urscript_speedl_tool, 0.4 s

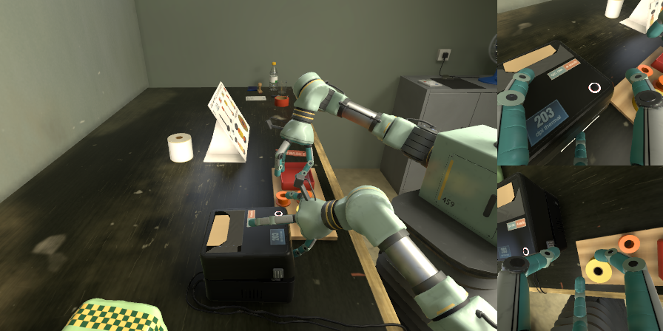R 106 436 758, -26 93 -26, 65 36 66, 58, tips 0 -43 147, 29 17 147, -29 17 147. L 71 476 574, -61 57 54, 36 -41 84, 142, tips 0 82 147, 71 -41 147, -73 -41 146. Base. Camera 1456, -1 48 88, 100 1 0

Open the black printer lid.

speedl(in_tool([0.037, 0.010, -0.024, -0.07, 0.14, -1.22]), a=5) # right
rq_move(215) # right
set_thumb([0.000, 0.034, -0.010]) # right
set_index([-0.050, -0.028, -0.017]) # right
set_middle([0.050, -0.028, -0.017]) # right
speedl(in_tool([0.125, 0.038, -0.074, 0.06, 0.35, -0.14]), a=5) # left
rq_move(9) # left
set_thumb([0.000, 0.000, 0.000]) # left
set_index([0.000, 0.000, 0.000]) # left
set_middle([0.005, 0.001, 0.002]) # left
set_base([0.000, 0.000, 0.000])
